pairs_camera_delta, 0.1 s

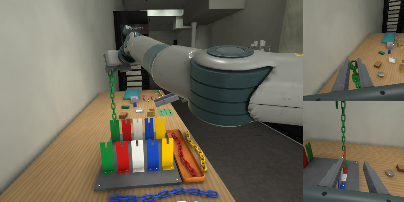R 30 9 873, -93 36 1, -7 -21 97, 56. L -177 -138 735, -52 12 84, 83 -17 54, 20. Camera 437, -3 -96 -27

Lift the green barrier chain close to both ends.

R: position x=+0 y=+0 z=+0 | L: position x=-1 y=-3 z=+1 grip=-6
